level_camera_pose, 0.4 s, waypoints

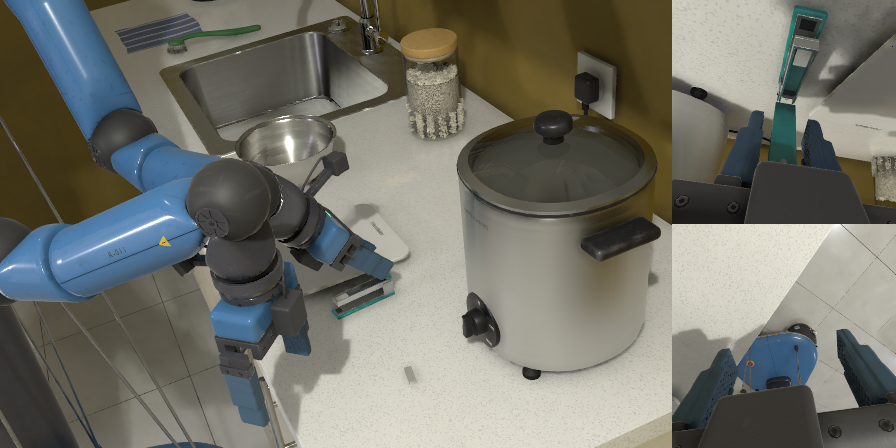R -156 596 624, 0 100 0, -39 0 -92, 94. L -52 660 897, 58 75 30, -46 0 89, 38. Camera 726, -9 55 83, 99 15 0
R461649406500600500461500408094 L487665474558575530454500589038

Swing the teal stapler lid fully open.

L485663473582537543454500589038
